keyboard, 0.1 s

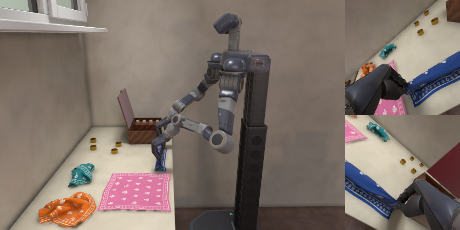R -71 653 1638, 0 100 0, -100 0 -1, 0, tips 16 37 125, 22 52 126, 7 52 127, -12 47 121, -28 49 109. L -76 653 1363, 0 100 0, 100 0 1, 0, tips 13 -42 124, 22 -52 126, 2 -49 125, -12 -46 121, -28 -49 109. Base. Camera 1542, 0 29 96, 100 0 0

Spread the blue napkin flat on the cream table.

R> r2 s1 L> r2
